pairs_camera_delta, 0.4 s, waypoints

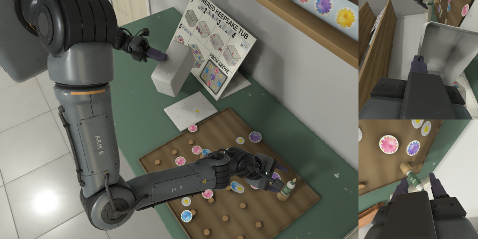R 314 188 878, 73 35 59, 38 -92 8, 58. L -60 -232 1042, 88 40 -25, 11 35 93, 2. Base. Camera 923, -1 -59 -81

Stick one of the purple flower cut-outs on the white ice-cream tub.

R: position x=+7 y=-10 z=+19 rotation rx=+10.3 ry=-2.8 rz=+27.0 | L: position x=+0 y=+0 z=+0 rotation rx=+0.0 ry=+0.1 rz=+0.0 grip=-1 | base forward=+0 left=+0 turn_left=+0.0
